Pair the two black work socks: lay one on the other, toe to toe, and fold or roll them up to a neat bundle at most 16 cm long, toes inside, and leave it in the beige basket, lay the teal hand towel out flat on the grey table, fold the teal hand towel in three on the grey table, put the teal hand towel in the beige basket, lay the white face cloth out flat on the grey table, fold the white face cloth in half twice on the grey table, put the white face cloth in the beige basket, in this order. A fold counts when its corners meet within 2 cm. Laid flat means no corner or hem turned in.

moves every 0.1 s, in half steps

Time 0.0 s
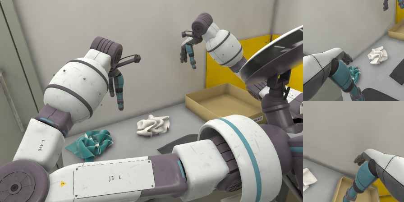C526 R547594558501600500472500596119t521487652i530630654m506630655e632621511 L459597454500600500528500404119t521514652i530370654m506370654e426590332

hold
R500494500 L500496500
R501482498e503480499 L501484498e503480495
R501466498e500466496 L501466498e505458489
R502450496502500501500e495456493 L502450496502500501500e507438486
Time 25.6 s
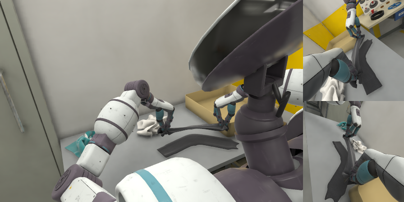C526 R578649481499600500409499542000t522549654i531565656m505561653e690596400 L508648475500600499414500449000t520451654i530437655m507437654e434630372

L508500506
R500498500501500498500 L496500500
L496502500501500498500
hold
hold
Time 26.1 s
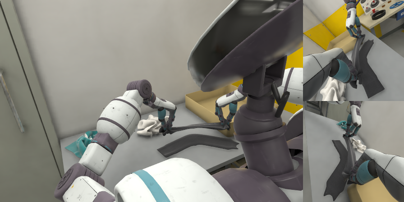C526 R580649482500600500409500542000t522549654i531565656m505561653e690596400 L509648476500600500414500449000t520451654i530437655m507437654e435631372

hold
L498500499
hold
R500502500 L498502499
R501518498 L501518498
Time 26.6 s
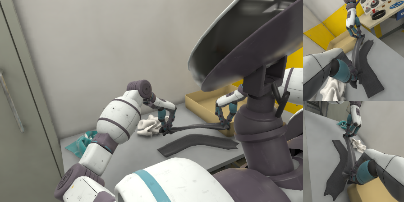C526 R580649482500600500409500542000t522549654i531565656m505561653e690596400 L509649476500600500414500449000t520451654i530437655m507437654e435631372

R502538496 L502536496
R503554490 L502554492
R503558486e506498492 L502560487
R502556477 L503558479
R503550470 L502552472
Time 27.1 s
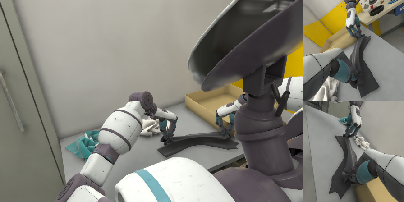C526 R580662479500600500409500542000t522549654i531565656m505561653e691596399 L510662473500600500414500449000t520451654i530437655m507437654e435637368

R503544470 L502544472
R502536479 L502540477
R502532483 L501534485
R502528487 L502532487
R502518492 L499520493
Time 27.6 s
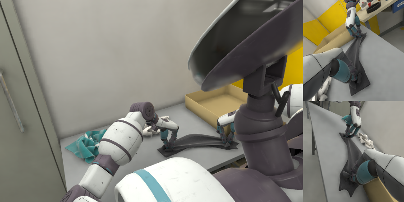C526 R580670474500600500409500542000t522549654i531565656m505560653e693596396 L510671468500600500414501449000t520451654i530437655m507437654e434643362

hold
R501502498
hold
L500502500
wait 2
Rt504535484i497474488 Lt506463483i498524489
Rt502521491i498488495m501503499 Lt504477490i499511495m500499498
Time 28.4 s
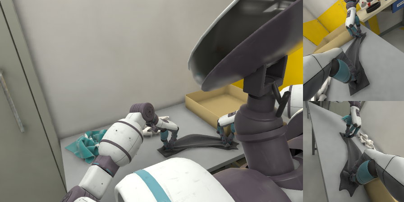C526 R580671473500600500409500542000t522549654i531565656m505560653e693596396 L510671467500600500414501449000t520451654i530437655m507437654e434644362

Rt500493499i499511500m501518502 Lt502506498i500487501m499486500
Rt500474500i499528500m500533503 Lt502525500i500470500m499473501
Rt500468500i499528499m500528501 Lt502531501i499471500m500475501
Rt500472500i499525497m500521499 Lt500527500i499477497m500482500
Rt500489499i499520496m501515498 Lt500512499i500489498m500489500
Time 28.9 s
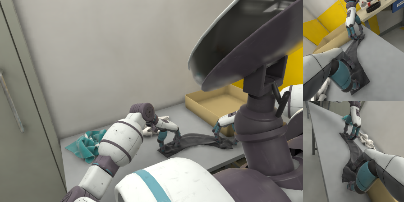C526 R581671473500600500409500542055t521519653i529595654m506594654e693596396 L510671467500600500414500449052t521480654i529406654m506408654e434644362

Rt500498500i500514497m501512499 Lt500503499i500496499
Ri501505500 Li500499501
Ri501495502 Li500501501m500499500
Rt500501500i500492503m500500501
Ri500493502m500496501
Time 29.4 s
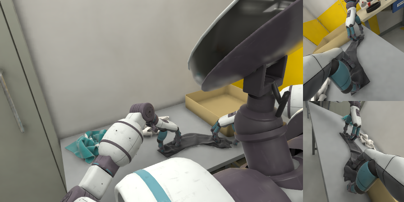C526 R580671473500600500409500542061t521519653i530599654m506604653e693596396 L510671467500600500414500449056t522481653i530404655m506404654e434644362

Rm499493501
Ri500497500m499493501
Rm499494501
hold
hold
hold
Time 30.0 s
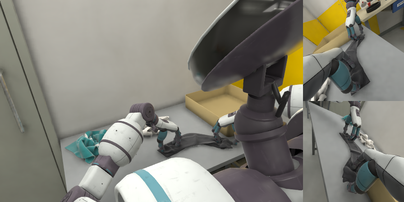C526 R580671473500600500409500542055t521520653i530595655m505595655e693596396 L510671468500600500414500449056t522481653i530404655m506404654e434644362

hold
Rm501500500
R500498500t500499500i500502500m501502500 L500498500t500502500i500498500m500498500
R503486499t500495500i500506500m501506499 L498484499t500505500i500495500m500495500
R503470499t500493500i500509500m500509499 L498466499t500507500i500493500m500493500
R503456499i500506500 L496452498m500495500
R504448497 L497446496
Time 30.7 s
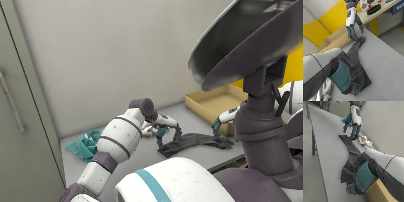C526 R581666473500600500409500542068t521514653i530603655m506603654e694594396 L510666467500600500414500449068t521486653i530398655m506397654e433642363

R504444497m500501500 L497442496
R504444500 L496440498
R502448501 L496446498e488470514
R500456500 L498456499
R500474500 L500474500
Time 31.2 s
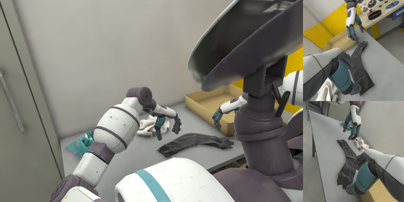C526 R582651473500600500409500542070t521513653i530603655m506604654e695589395 L509651467500600500414500449070t521487653i530397655m506397654e431635366

hold
hold
hold
hold
R496520500500498504500 L495520496502500496500
R494538499503496508500 L488540492505500494500
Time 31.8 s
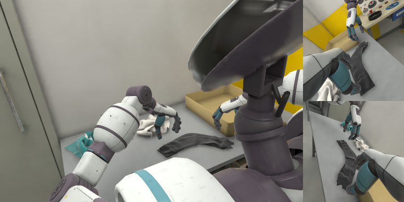C526 R581652473499600500409499541070t521513653i530603655m506604654e695589395 L509651467501600501414501449070t521487653i530397655m506397654e430635366

R492552498505496509500 L485554490506500492500
R492546498505498509500 L484546492504500493500
R495530497 L492530494503500495500
R500512500 L496512498
hold
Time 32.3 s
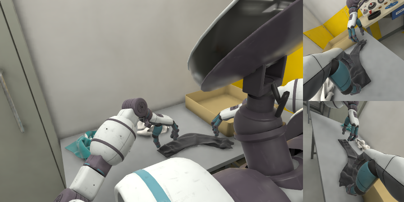C526 R580661473494600503408493540070t521513653i530603655m506604654e695590394 L506661465506600504414507449070t521488653i530397655m506397654e429642358

hold
hold
R498514499 L500518500
R500530500 L500536500
R500544500 L500550500
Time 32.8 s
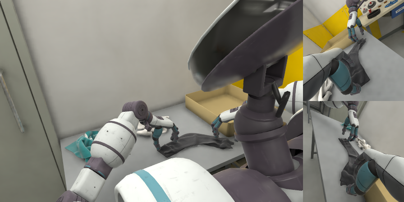C526 R580665473494600503408493540070t521513653i530603655m506604654e695591394 L506665465506600504414507449070t521488653i530397655m506397654e429644358

R500546500 L499548502
R500538500 L500538500
R500526500 L500526500
R500512500 L500514500
L500506500
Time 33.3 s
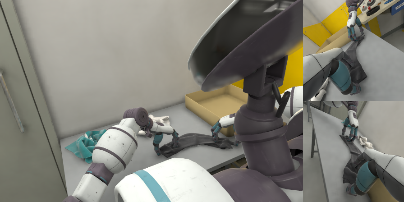C526 R580671473494600503408494540070t521513653i530603655m506604654e694595395 L506672465506600504414507449070t521487653i530397655m506397654e431647356

hold
R500508500
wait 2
R497508501t500504501i500497500m500497501 L503504504t500494500i500503500m500503500
R495506502t500506500i500495500m500495500 L505506504t500493500i500505500m500505500
R494506504t500505500m500495500 L506506505
R492506503i500495500m500495500 L506506505i500505500m500505500
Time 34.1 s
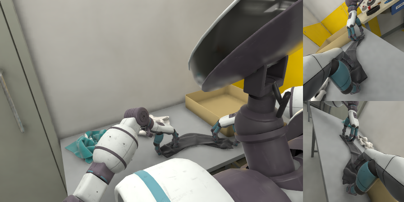C526 R579671473495600502408494540064t521515653i530599655m506600654e694596395 L507672465506600504414507449063t521484653i530401655m506401654e431647356

R492506503t500505500i500495500m500495500 L507506504t500495500i500505500m500505500
R492506503i500495500m500495500 L507506504i500505500m500505500
R493508505i500495500m500495500 L509506504i500505500m500505500
R493508505t501505500i500495500m500495500 L508506506t500495500i500505500m500505500
R493508505i500494500m500495500 L508506506i500505500m500505500
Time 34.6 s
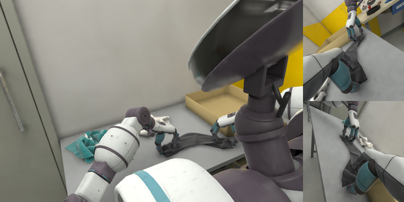C526 R578671474495600502408494540056t521516653i530592655m506593654e693597396 L508672466505600504414506449053t521482653i530408655m506408654e432647357

R491508505t501506500i500494500m500495500e498498504 L508506506t500495500i500505500m500505500
Ri500494500m500495500e498498504 L509506504t500495500i500505500m500505500
R494508504t500506500i500494500m500495500 L506508505t500495500i500505500m500505500
R494508504t500506500i500494500m500495500 L506508505t501495500i500505500m500505500
R491508505i500494500m500495500 L508508506t501494500i500505500m500505500
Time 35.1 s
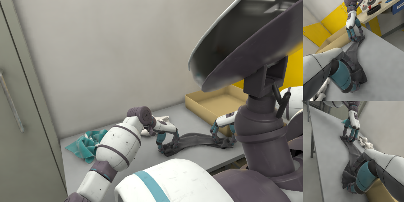C526 R576671474495600502408494540045t521519653i530584655m506585654e692598397 L510672467505600504414506449043t521479653i530415655m506416654e433647358

R491510505t500507500i500494500m500496500 L508508506t501494500i500505500m500505500
R491510505t500507500i500494500m500496500 L506508505t500494500i500505500m500505500
R493510505t500508500i500494500m500496501 L506508505t500494500i500505500m500505500
R493510505t500508500i500493500m500496501 L506508505t500494500i500506500m500505500
R494510504t500508499i500493499m500495500 L508508506t500493500i500506500m500505500
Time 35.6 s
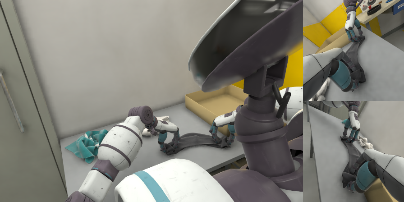C526 R575671475495600502408494540034t521523654i530576655m506579655e691600398 L511672468505600504414507449032t521474653i530422655m506422654e434647359

R494510504t500509500i500493500m500494500 L508510506t500493500i500506500m500505500
R494510504t500508500i500493500m500495500 L508510506t500492500i500506500m500505500
R493510505t500507500i500494500m500495500 L506510505t500492500i500506500m500505500
R493510505t500508500i500493499m499495500 L506510505t500492500i500506500m500505500
R494512504t500508500i500493499m499495500 L506510505t500492500i500507500m500505500
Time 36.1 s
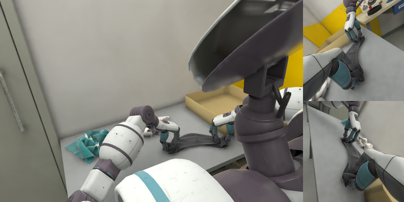C526 R573671476494600503408493540017t521531654i530567655m506571654e690601399 L513672469506600504414507449016t521467654i530431655m506430655e435647360

R494512504t500508499m500495500 L508510506t500491499i500507499m500505500
R494512504t500509499m500495500 L508510506t501491499i500507499m500505500
R494512504t501510499m500495500 Lt501491499m500506500
Rm500495500 Lt501495499i500502500m500501500
Rt500505499m500499500 Lt502482495i499510496m500504497
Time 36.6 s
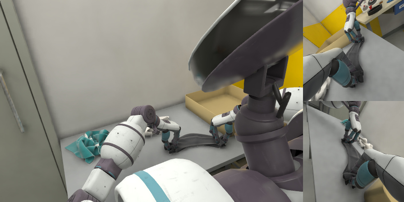C526 R572671476494600503408494540004t521538654i530562655m506563655e689602400 L514672469506600504414507449005t521462654i530437655m506436655e436647361

R499510502t502517495i500490496m501496498 Lt503469489i499519492m501509495
R499500502t503530490i499482493m501492496 L501498503t504461485i499524489m501512494
R499490502t504538485i498477489m501488494 L501488503
R500488500 L499488502
L500492500t505461484
